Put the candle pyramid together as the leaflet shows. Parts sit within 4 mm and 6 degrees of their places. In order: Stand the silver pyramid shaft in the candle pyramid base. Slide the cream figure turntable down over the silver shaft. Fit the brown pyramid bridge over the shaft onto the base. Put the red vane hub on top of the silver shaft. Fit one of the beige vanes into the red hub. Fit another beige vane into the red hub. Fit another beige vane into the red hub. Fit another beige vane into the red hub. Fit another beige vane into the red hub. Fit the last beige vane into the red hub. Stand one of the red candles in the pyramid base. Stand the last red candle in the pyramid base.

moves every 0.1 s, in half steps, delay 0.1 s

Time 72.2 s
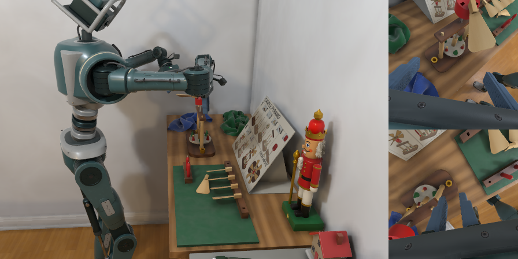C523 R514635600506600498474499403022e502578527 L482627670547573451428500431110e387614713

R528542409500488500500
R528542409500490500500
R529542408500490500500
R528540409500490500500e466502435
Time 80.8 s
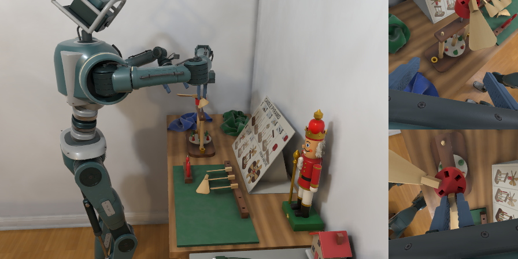C523 R508628631499600506599501511019e502575552 L482628670547573451428500431110e388614713

hold
hold
hold
hold
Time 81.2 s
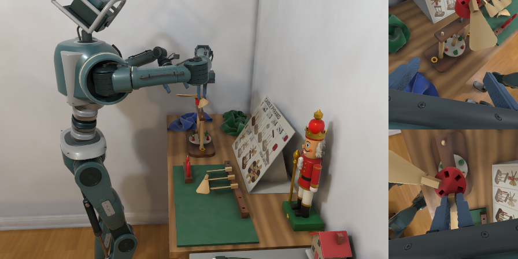C523 R508628631499600506599501511013e502575552 L482628670547573451428500431110e388614713

R500480500
R499460496500502500509
R498454484500506500500
R496462470500510500500
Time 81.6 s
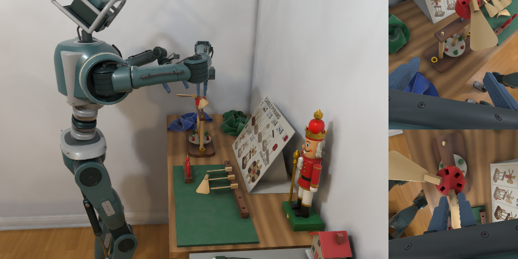C523 R508622630499600506600501510022e502573552 L482628670547573451428500431110e388614713

R494476447500518500500e503482446
R492492425500526500500e503488426
R496508414500532500500
R500524413498534501500
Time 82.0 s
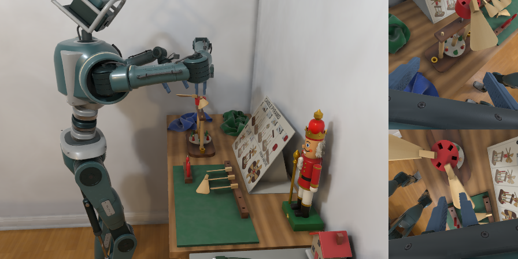C523 R507618617501600507600500494022e503569541 L482628670547573451428500431110e387614713

R507536415498536501500
R514544418500536500500
R516548421501534502500
R518550422500536503500
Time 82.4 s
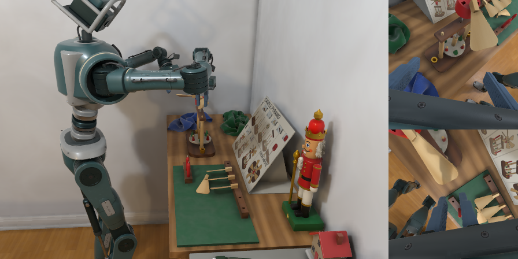C523 R509627598503600506594500467022e501573522 L482628670547573451428500431110e387614713

R521554423498536501500e476514435
R521556423500536500500
R523556423500534500500
R525556425500534500500
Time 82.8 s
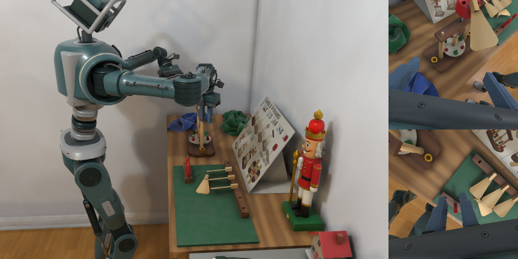C523 R513639581503600506582500442022e496578506 L482628670547573451428500431110e388615713

R525556425500536500500
R527556425500536500500
R530556425499536498500
R533554426499534498500
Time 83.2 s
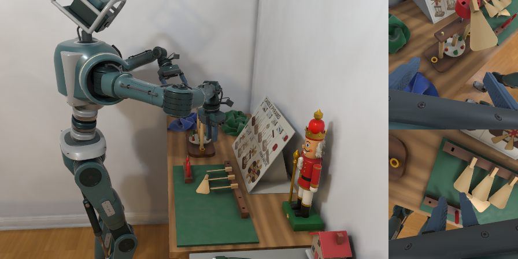C523 R519651564505600504563500422022e488583494 L482627670547573451428500431110e388615713

R534552427500534500500
R536550426500536500500e480504478
R540548428500536500500e485502484
R543548428500534500500e490506490
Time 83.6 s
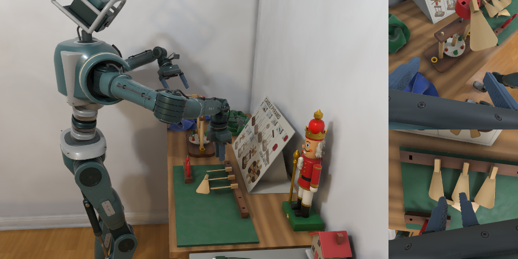C523 R526663548506600502539500408022e483585488 L482627670547573451428500431110e388614713

R544546430500534500500
R543540435500532500500
R537530450500526500500
R527520466499518498500
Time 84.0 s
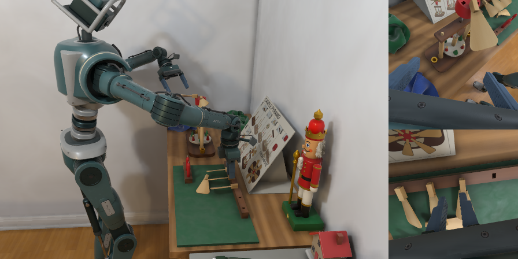C523 R536673533506600501515500401022e481587486 L482628670547573451428500431110e387614713

R515510483
R503502495500502500500
R500500500
hold
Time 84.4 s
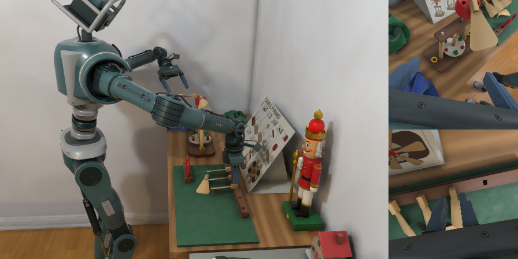C523 R538674530506600500509500400022e482588487 L482628670547573451428500431110e387614713

R500502500
R500510500
R500520500
R503522500
R503518500
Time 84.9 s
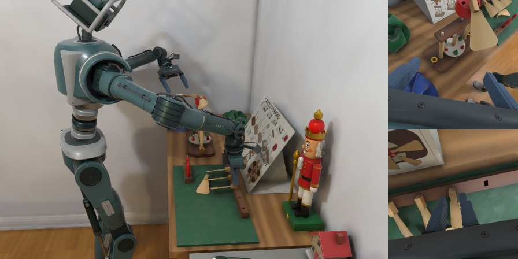C523 R538677529506600500509500400022e482589488 L482628670547573451428500431110e387614713

R501516502
R501514502
R500510500
R500506500
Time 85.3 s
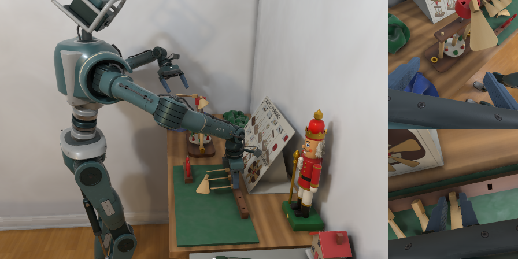C523 R539681530506600500509500400022e483590489 L482628670547573451428500431110e387614713

hold
hold
R500500500499500498478
hold
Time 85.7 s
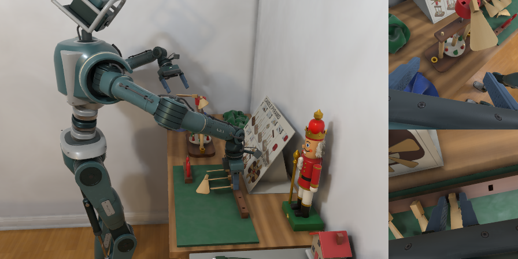C523 R539681530506600500509500400022e483590489 L482628670547573451428500431110e387614713

hold
hold
hold
hold
R499478498
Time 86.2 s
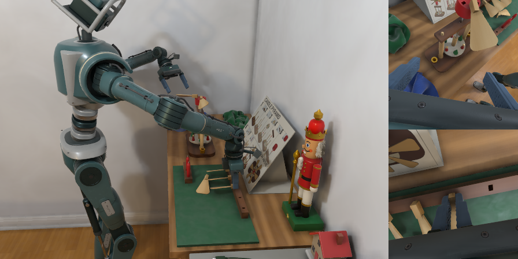C523 R539681530507600500509499400010e483590489 L482628670547573451428500431110e387614713

R496456501
R493440511500492500500
R492436522500480500500
R488438543500462500500
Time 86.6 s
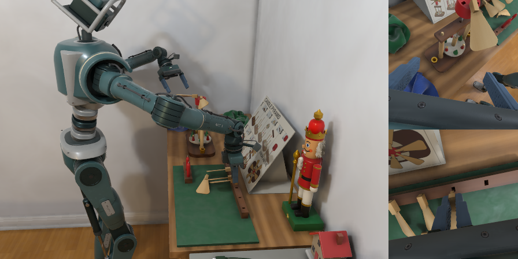C523 R538673531507600500512499401010e482588487 L482627670547573451428500431110e387614713

R484444566500444500500e514482512
R483446582499432498500
R484448586502426499500
R481446586502424499500
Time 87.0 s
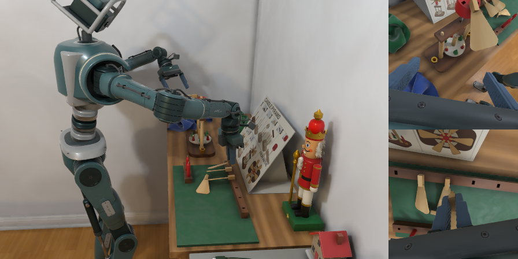C523 R535660544507600503549499413010e483584488 L482628670547573451428500431110e388615713

R480444585502424499500
R482442583502424499500
R482442583500424500500
R482438580500426500500e533480548
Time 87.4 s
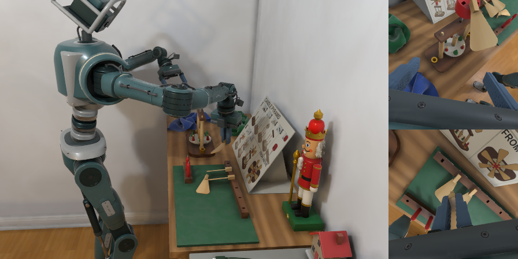C523 R531648562504600508589500455010e489582495 L482627670547573451428500431110e388615713

R481438579503426500500e529474553
R479438580503424500500
R481438579502424499500
R481438579503424500500
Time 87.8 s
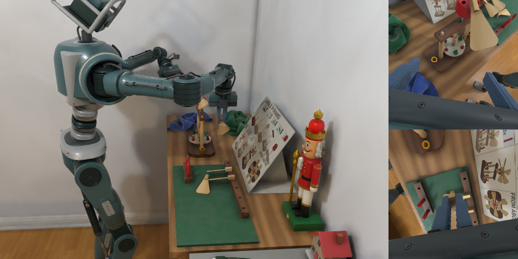C523 R527634580498599510599501512010e496577507 L482628670547573451428500431110e388615713

R481440579503424500500
R481446579503424500500
R481454576501424502500e516478582
R481462576500424500500e510474584
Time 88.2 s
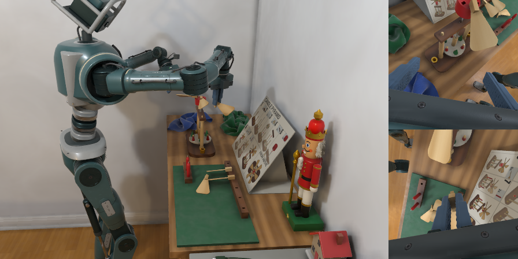C523 R523621598491599509576501565010e501573523 L482627670547573451428500431110e388615713

R482470578502424499500
R481482576501424502500
R481490576501424502500
R484502576501424502500
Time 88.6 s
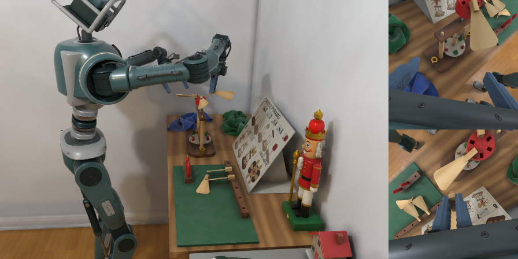C523 R519614615485599503527501596010e503570543 L482628670547573451428500431110e387614713

R484512576501424502500
R484524574501426502500e475504591
R485534568500430500500e470506588
R488534556500444500500
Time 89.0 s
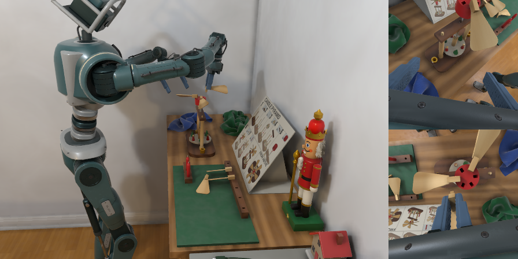C523 R515616632483598494470500595010e499571565 L482628670547573451428500431110e387614713

R493528539500460500500
R498516520503478500500
hold
hold
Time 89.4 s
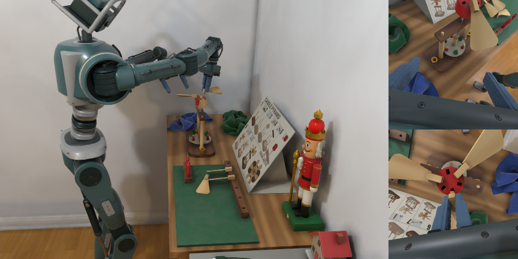C523 R513622641485598489441500581010e494573577 L482628670547573451428500431110e388614713

hold
R497500500499500493500
R494500499500500487500
R496504498
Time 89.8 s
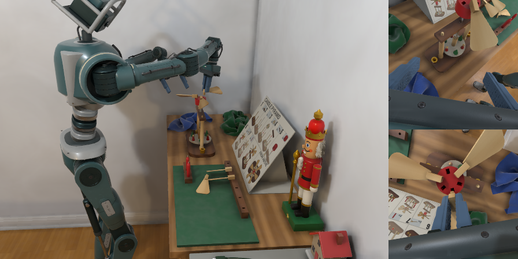C523 R513622641487599490441500581010e494573576 L482628670547573451428500431110e388614713

R499508498500500497500
R500510500
R500510500
R500510500
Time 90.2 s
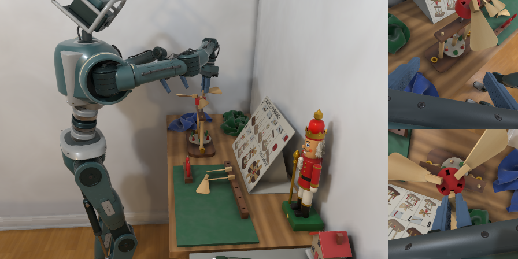C523 R512623641491599490441503581010e495573574 L482628670547573451428500431110e388614713

R502510499
R503514500504500499500
R501516502507500499500
R500512500
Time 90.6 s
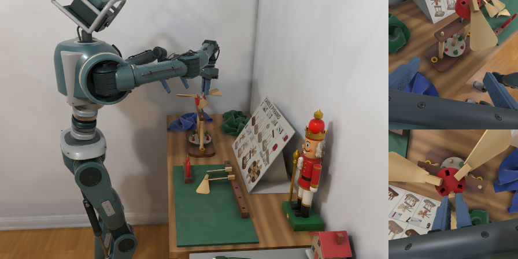C523 R512626641491599491441502581010e495575573 L482628670547573451428500431110e388614713

R500506500
R500502500
hold
hold
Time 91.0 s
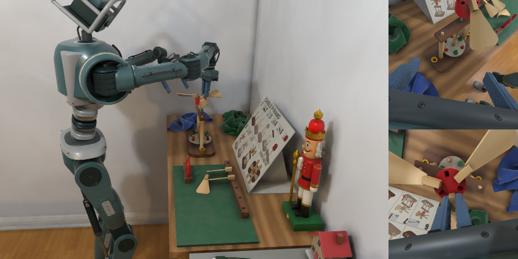C523 R512628641491599493441500581010e496576572 L482628670547573451428500431110e388614713

R500500500500500500510
R500500500500500500503
hold
hold
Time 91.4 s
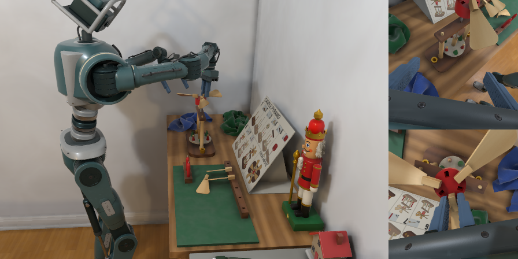C523 R512628641491599493441500581017e496576572 L482628670547573451428500431110e388614713

hold
hold
hold
R501480502
R504462502
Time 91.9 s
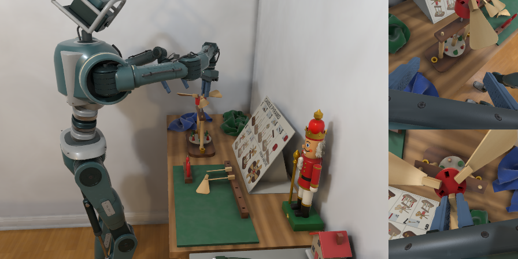C523 R512627640491599493441500581013e496576572 L482628670547573451428500431110e388614713

R508460497502502499500
R514470486502504499509
R529486469502506499500e511484471
R541506452500508497500
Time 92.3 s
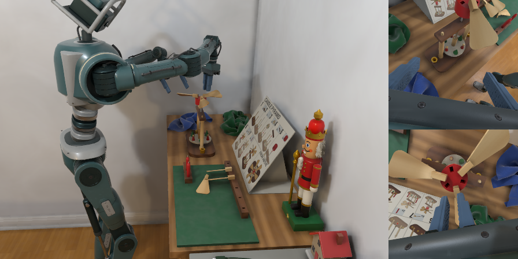C523 R515620639492599494443500582020e496572571 L482628670547573451428500431110e388614713

R543522435500512497500
R542536424503516498500
R536544416505516496500
R527546415502514496500
